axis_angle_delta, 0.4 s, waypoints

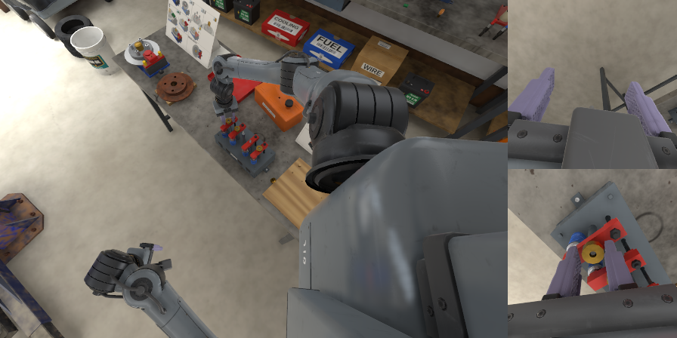R 332 -629 173, 0 -1 -100, -92 -40 0, 32. L 463 -8 302, 0 0 -100, 0 -100 0, 94. Base. Head -85 68. Camera 165 -57 1020, 3 -37 -93, -100 -9 0

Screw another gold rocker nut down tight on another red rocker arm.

right position: 0.0 0.0 -0.1; rotation: 0.01 0.01 1.00 10.5; gripper: 0.0
left position: 0.0 0.0 0.0
